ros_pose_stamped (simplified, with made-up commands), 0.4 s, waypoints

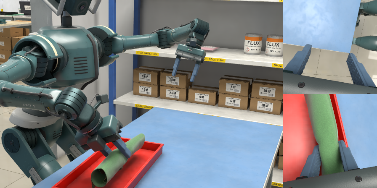R 494 -433 64, 35 53 -77, 89 6 44, 33. L 446 200 151, -18 -33 -93, -98 3 18, 69. Base. Camera 944 -1285 490, -40 88 -26, 91 42 2
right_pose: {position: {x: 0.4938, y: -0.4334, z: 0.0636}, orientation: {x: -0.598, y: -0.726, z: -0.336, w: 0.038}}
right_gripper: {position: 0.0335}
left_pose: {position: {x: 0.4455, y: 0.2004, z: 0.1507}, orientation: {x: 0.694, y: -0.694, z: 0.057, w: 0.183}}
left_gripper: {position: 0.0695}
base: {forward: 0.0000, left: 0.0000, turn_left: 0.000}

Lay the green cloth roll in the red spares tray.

right_pose: {position: {x: 0.4775, y: -0.4336, z: 0.0352}, orientation: {x: -0.638, y: -0.718, z: -0.248, w: 0.129}}
right_gripper: {position: 0.0237}
left_pose: {position: {x: 0.4452, y: 0.2008, z: 0.1504}, orientation: {x: 0.694, y: -0.694, z: 0.057, w: 0.183}}
base: {forward: 0.0000, left: 0.0002, turn_left: 0.000}
